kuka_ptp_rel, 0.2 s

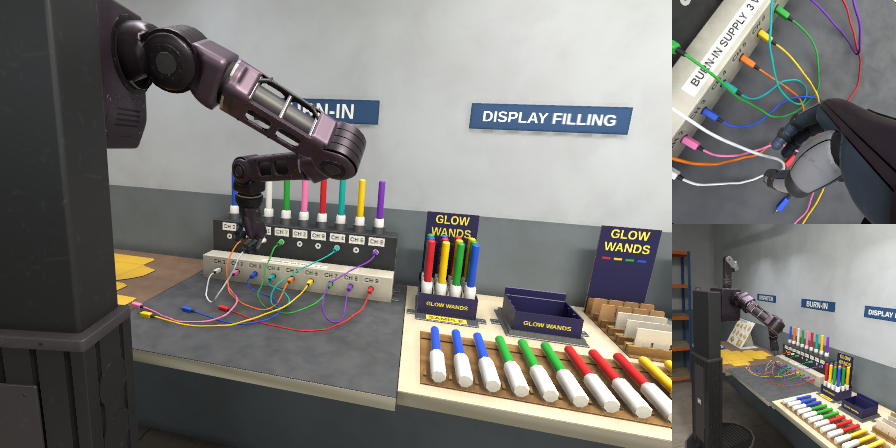R joints 20 65 -56 130 44 -75 169, 340 -194 166, 31 61 -73, -15 -73 -67, 20, tips 12 23 104, 20 55 105, 5 55 106, -8 34 56, -18 32 50. Torso joints 800. Base. Camera -577 -445 421, 98 1 -20, 2 -100 5

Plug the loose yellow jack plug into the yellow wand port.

PTP_REL {A1 0.01, A2 -0.19, A3 -0.13, A4 0.02, A5 -0.13, A6 -0.03, A7 -0.35}
GRIP(19.7)
